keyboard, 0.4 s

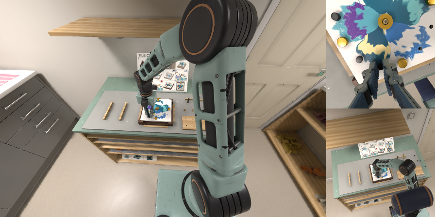R -87 557 425, 0 100 -1, 98 0 -22, 11. Base. Camera 1491, 0 76 65, 100 0 0

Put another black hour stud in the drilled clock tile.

> z12
